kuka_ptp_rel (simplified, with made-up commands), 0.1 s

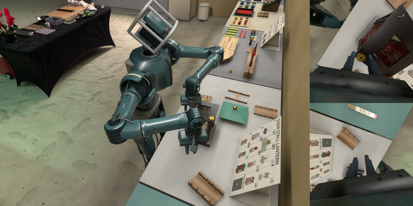R joints 123 75 -112 107 -79 97 -90, 399 -388 320, -1 1 -100, -86 -51 0, 21. L joints 96 4 -95 110 94 -84 -138, 302 -63 234, 1 0 -100, 89 45 1, 35. Torso joints 486. Base. Camera 502 -935 1086, -33 67 -66, 91 41 -4

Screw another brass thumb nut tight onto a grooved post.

L: PTP_REL {A1 -0.05, A2 0.06, A3 0.10, A4 -0.19, A5 0.17, A6 -0.04, A7 12.05}
